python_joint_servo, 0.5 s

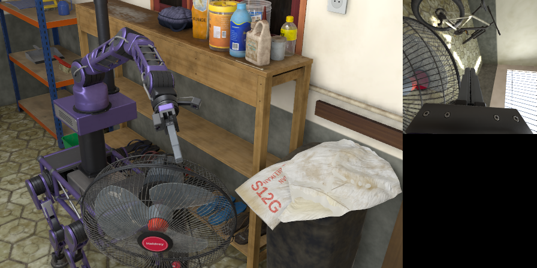R joints -7 56 -38 49 24 20 111, 867 -177 1115, 81 -35 -46, 33 -38 86, 0. Torso joints 86. Camera 1659 -744 1676, -69 56 -46, 63 78 0
arm.servo_j([-0.121, 0.981, -0.658, 0.853, 0.410, 0.357, 1.929])
arm.gripper.move(0.000)
torso.move(0.086)

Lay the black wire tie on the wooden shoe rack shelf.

arm.servo_j([-0.106, 0.989, -0.669, 0.793, 0.408, 0.403, 1.938])
